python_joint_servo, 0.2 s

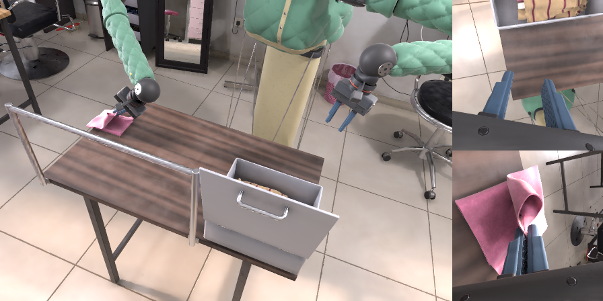R joints 66 43 -98 105 38 -106 51, 718 -310 832, 20 -67 -71, 20 -68 70, 3. L joints 109 94 -115 138 -96 74 -141, 494 439 1070, 15 -14 -98, -9 -99 13, 36. Torso joints 780. Camera 1330 587 1653, -62 -38 -69, -60 80 10
right.servo_j([1.155, 0.758, -1.710, 1.826, 0.655, -1.859, 0.887])
right.gripper.move(0.003)
left.servo_j([1.895, 1.644, -2.012, 2.401, -1.679, 1.297, -2.453])
left.gripper.move(0.036)
torso.move(0.780)

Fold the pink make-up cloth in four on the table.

right.servo_j([1.146, 0.725, -1.732, 1.807, 0.624, -1.898, 0.905])
right.gripper.move(0.005)
left.servo_j([1.895, 1.644, -2.012, 2.401, -1.679, 1.297, -2.452])
